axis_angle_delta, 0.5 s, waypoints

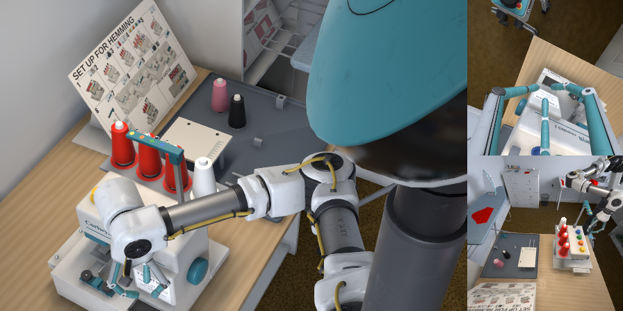R 492 -348 992, -2 -8 -100, 100 -9 -2, 29, tips 0 -21 200, 19 10 200, -18 10 199. Base. Camera -46 291 2243, 32 -61 -72, -89 -46 0

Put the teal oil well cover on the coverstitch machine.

position: -10.5 -12.5 1.4; rotation: 0.12 0.07 0.99 15.2; gripper: 2.9; thumb: 0.0 0.0 0.0; index: 0.0 0.0 0.0; middle: 0.0 0.0 0.0
base: 0.0 0.0 0.0
